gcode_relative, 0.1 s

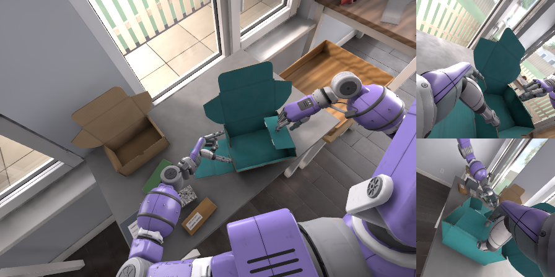R 441 -40 103, 0 29 -96, 1 96 29, 25, tips 15 19 124, 15 76 126, 6 43 74, -10 40 66. L 445 185 91, -9 -95 -29, -100 8 5, 72, tips 15 12 123, 15 -106 124, 6 -44 74, -10 -40 66. Base. Camera 129 220 795, 46 2 -89, -23 -96 -14

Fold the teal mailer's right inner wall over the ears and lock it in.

T1 G91 G1 X0.0 Y0.0 Z0.0 A0.0 B0.0 C0.0 S23.0
T2 G91 G1 X-0.3 Y-5.1 Z0.7 A-0.3 B-0.3 C0.9 S72.3
